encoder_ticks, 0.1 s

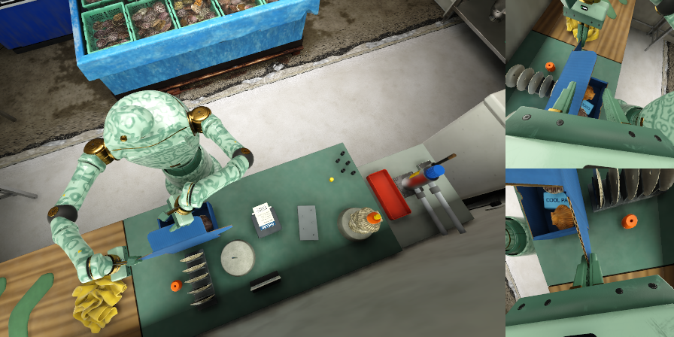R joints 121 30 -85 65 -112 120 -92, 633 -179 210, -1 26 -97, 100 0 -1, 2. L joints 117 26 -61 85 -101 100 -46, 557 15 328, 9 -66 -74, -99 -14 0, 50. Torso joints 179. Base. Camera 783 290 1225, -33 9 -94, 33 94 -3
3423,2390,1078,2788,776,3418,998,2,3375,2338,1352,3012,895,3189,1528,50,179,0,0,2048

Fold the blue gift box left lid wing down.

3424,2389,1076,2786,775,3419,996,0,3438,2367,1289,2932,902,3289,1379,50,179,0,0,2048
